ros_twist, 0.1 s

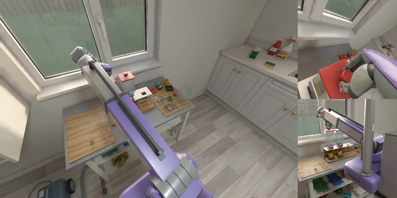R 722 -27 411, -3 -1 -100, 39 -92 0, 20, tips 14 26 122, 24 62 122, 7 61 123, -8 29 64, -17 31 56. Base. Camera 23 124 874, 58 -41 -71, -58 -82 0

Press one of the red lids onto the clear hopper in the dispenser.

twist: {linear: {x: 0.003, y: 0.002, z: -0.024}, angular: {x: 0.00, y: 0.00, z: 0.00}}
gripper: {position: 0.005}
thumb: {thumb_x: 0.011, thumb_y: 0.007, thumb_z: -0.001}
index: {index_x: 0.000, index_y: 0.000, index_z: 0.000}
middle: {middle_x: 0.000, middle_y: 0.000, middle_z: 0.000}
ring: {ring_x: 0.000, ring_y: 0.000, ring_z: 0.000}
little: {little_x: 0.000, little_y: 0.000, little_z: 0.000}
cmd_vel: {linear: {x: 0.000, y: 0.000}, angular: {z: 0.00}}
